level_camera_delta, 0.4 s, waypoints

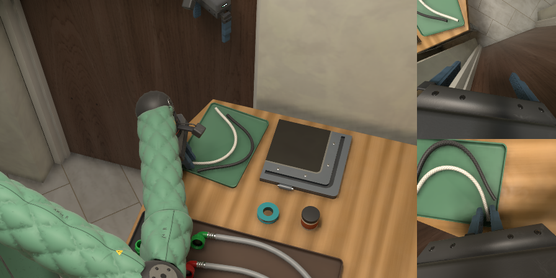R -89 1392 978, 34 94 -3, -10 0 -100, 16. L -30 1237 1302, 0 100 0, -63 0 78, 110. Camera 1411, -2 80 60, 100 3 0

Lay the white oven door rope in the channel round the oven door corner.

R500500500500500500489 L500500500500500500500
